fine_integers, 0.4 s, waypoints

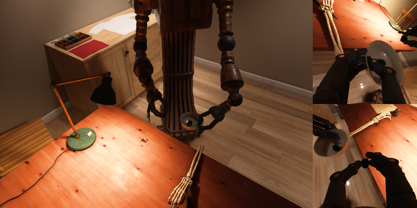R 554 -224 121, 74 31 -60, 39 -92 1, 16, tips 0 -17 145, 23 11 145, 0 17 147, -23 85 142. L 654 -27 87, 23 -84 -50, -83 -44 36, 0, tips 0 8 144, 23 -3 145, 0 -7 146, -23 -3 145. Camera 1412 -310 955, -75 5 -66, 12 99 -6
55402,-22356,12106,-26155,-5472,-13071,1619,0,-1654,14483,2303,1081,14520,0,1735,14671,-2303,8465,14196,65393,-2745,8674,19993,-9442,8263,0,0,812,14440,2303,-331,14535,0,-671,14607,-2303,-292,14470

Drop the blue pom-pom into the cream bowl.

58461,-13659,13106,-25010,-8152,-12500,171,0,-1200,14315,2303,1156,14529,0,1072,14472,-2303,8505,14167,65393,-2745,8674,19997,-9410,8234,0,0,-1249,13299,2303,727,13974,0,976,13831,-2303,1032,13790
